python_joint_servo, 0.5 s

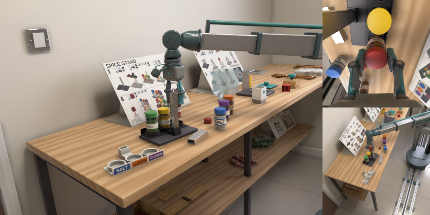R joints 44 97 195 185 0 -96 136, 655 -577 122, 0 0 -100, 0 -100 0, 44. Torso joints 623. Base. Camera 1442 120 391, -69 -67 -27, -68 73 -7
arm.servo_j([0.763, 1.686, 0.195, 0.185, 0.002, -1.682, 2.377])
arm.gripper.move(0.044)
torso.move(0.623)
base.move(0.000, 0.000, 0.000)

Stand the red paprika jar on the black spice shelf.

arm.servo_j([0.763, 1.648, 0.193, 0.183, 0.002, -1.642, 2.377])
arm.gripper.move(0.034)
